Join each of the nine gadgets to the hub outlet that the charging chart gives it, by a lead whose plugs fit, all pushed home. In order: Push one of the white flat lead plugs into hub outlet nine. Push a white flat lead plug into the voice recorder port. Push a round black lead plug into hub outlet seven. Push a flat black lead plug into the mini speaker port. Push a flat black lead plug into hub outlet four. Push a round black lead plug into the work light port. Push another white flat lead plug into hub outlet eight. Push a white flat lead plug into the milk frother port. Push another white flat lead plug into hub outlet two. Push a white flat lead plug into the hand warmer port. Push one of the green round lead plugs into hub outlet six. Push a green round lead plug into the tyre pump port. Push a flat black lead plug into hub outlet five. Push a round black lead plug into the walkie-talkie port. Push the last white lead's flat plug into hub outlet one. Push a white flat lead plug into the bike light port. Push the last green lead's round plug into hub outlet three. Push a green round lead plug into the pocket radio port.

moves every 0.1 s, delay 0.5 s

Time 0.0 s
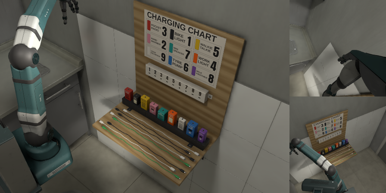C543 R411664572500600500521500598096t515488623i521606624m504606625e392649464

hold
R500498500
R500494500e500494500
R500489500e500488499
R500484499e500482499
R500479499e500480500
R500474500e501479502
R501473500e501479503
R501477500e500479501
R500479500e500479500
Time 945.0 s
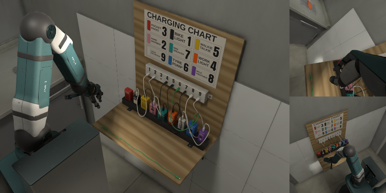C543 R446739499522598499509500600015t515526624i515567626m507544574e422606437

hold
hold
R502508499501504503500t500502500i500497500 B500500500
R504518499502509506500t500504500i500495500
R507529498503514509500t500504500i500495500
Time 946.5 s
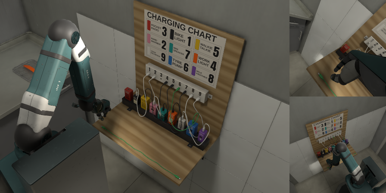C543 R449763497496600505550498587002t515533624i516556626m507544575e435624458

R500500499500500500500m500500501
Ri500502500
R500506499i500501500
R500514499499499499500
R501521499
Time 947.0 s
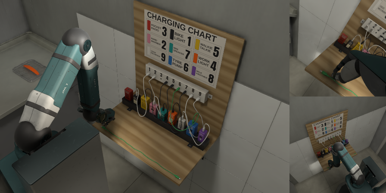C543 R451774497487599511565500576000t515538624i517552625m506544574e441634464

R500523500500499499500
R494517504501499500500
R488508509502500502500
R485502512503500503500
R485500513503500503500
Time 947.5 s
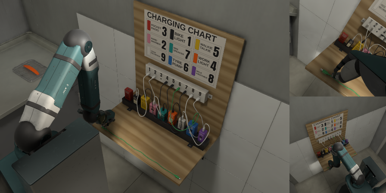C543 R451776496487599510564500577000t515538624i516556626m506544574e442637466

R485501514503500504500
R485501514503500504500
R484501514503500504500
R484501514503500504500t501499501
R484501514503500504500
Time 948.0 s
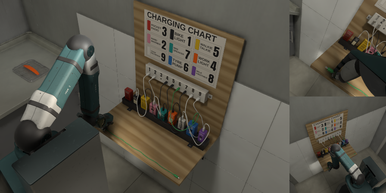C543 R447783499486598513564500577000t515538624i516556626m506544574e441644471

R484501514503500504500t501498501
R484502514503500503500
R485504513503500503500
R488506510502500503500
R490508507501500502500
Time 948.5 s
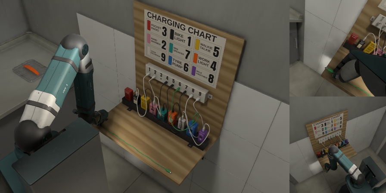C543 R439783507480596518564500577000t515539624i516556626m506544574e435646474

hold
R498500501t500500499
hold
hold
hold
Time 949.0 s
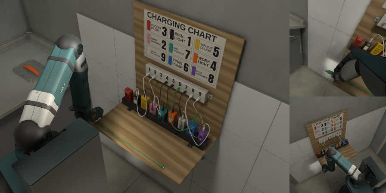C543 R432784513474594522564500577000t515538625i516556626m506544574e430648477

Rt499493501i499507500
Rt499490501i499510500
Rt500492500
hold
hold
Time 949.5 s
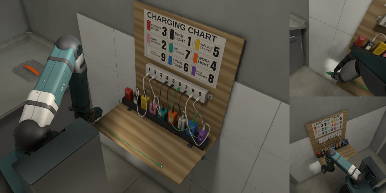C543 R430785514473594522564500577000t516538624i516556626m506544574e429649478

Rt500499500
hold
hold
hold
hold
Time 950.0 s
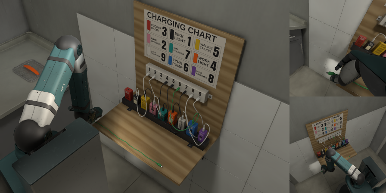C543 R430785514473594522564500577011t515529624i515565626m506544574e429649478

hold
R498506501501501501500
R496511502502502502500
R496508501
hold
R500500500
hold
Rt500505500i500494500
hold
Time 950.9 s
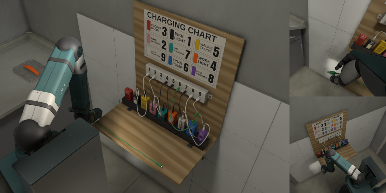C543 R430788515472593524565500576012t515528624i515566626m506544574e428652479

Rt500505500i501493500
Rt500504500i501493500
Rt500504500i501494500
Rt500504500i501493499
Rt500502499i501496498
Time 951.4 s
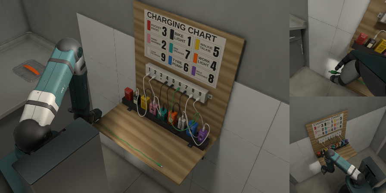C543 R429788515472593525565500576009t515530624i515563626m506544574e428653479

Rt500506498i501493497m500500498
Rt501511496i502490496m500500497
Rt501512496m500500497
Ri501490497m500500497
Rt501510497m500500497
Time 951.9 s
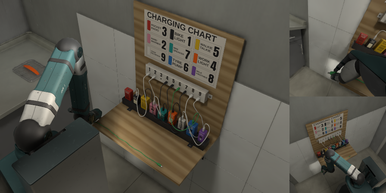C543 R429788515472593525565500576001t515534625i516556626m506544574e428653479

Ri501489496m500500497
Rm500500497
hold
Rm500500497
hold
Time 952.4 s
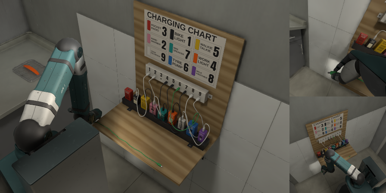C543 R429788515472593525565500576000t515536624i516555626m506544570e428653479

Rm500500497
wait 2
R500495500t502512496i502488495m500501498
R499490500i502487495
R499483500
R499476500
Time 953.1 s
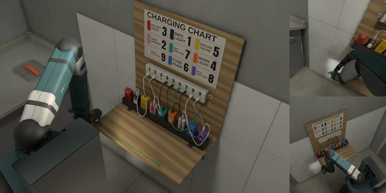C543 R429788515472593525565500576000t515535624i516555626m507544565e428653479

R501466498498501501500
R502457495496501501500
R504448492494501501500
R505443489493502502500
R506441488493503502500
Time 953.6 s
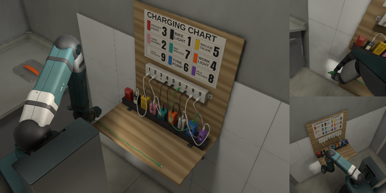C543 R429783515472593525565500576000t515535624i516555625m507545563e428649478

R506440488493502502500
R506440489492502502500
R506440489492502502500
R505440490492502502500
R503440491492501502500
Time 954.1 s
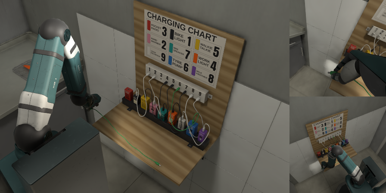C543 R431757511470594518567508574000t515535624i516555625m507545562e425624462

R500439493493500502500
R497439495493500502500
R495439496493499502500
R494439497493499502500
R494439497493499502500
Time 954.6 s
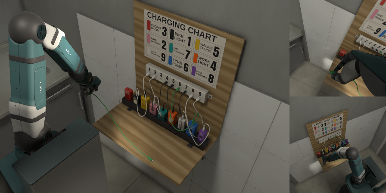C543 R434726505467594507570519569000t515535624i516555625m507545562e418603430

R494439497493499502500
R493439497494498502500
R493440497494498502500
R495443495494499502500
R496451493494500502500
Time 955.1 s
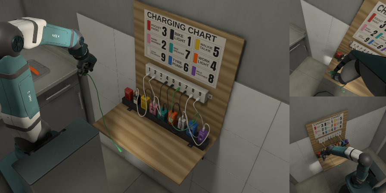C543 R432694501463593496568530567000t515535624i516555625m507545562e410598407

R500474487496501501500
R503500484498502501500
R503528489
R502547497499501500500
R502555501
